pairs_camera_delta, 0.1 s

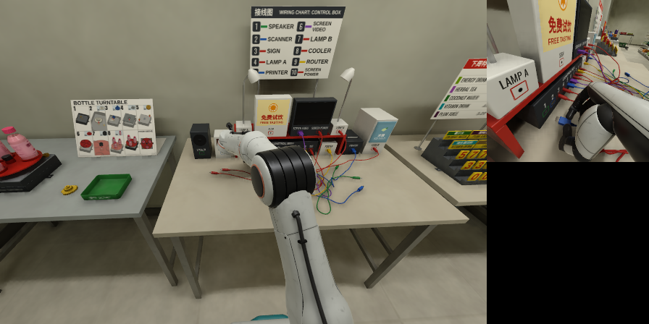R 53 -11 995, -8 39 92, 98 -11 14, 2, tips 23 49 154, 25 81 158, 9 64 88, -15 62 79, -31 60 71. Base. Head -3 37. Camera 622, 0 -80 -60

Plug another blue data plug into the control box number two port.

position x=-19 y=+8 z=+2 rotation rx=-0.1 ry=-2.7 rz=-1.4 grip=-2 thumb thumb_x=+2 thumb_y=+10 thumb_z=-4 index index_x=+2 index_y=-11 index_z=-6 middle middle_x=+0 middle_y=+0 middle_z=-1 ring ring_x=+0 ring_y=+0 ring_z=+0 little little_x=+0 little_y=+1 little_z=-1 | base forward=+0 left=+0 turn_left=+0.0
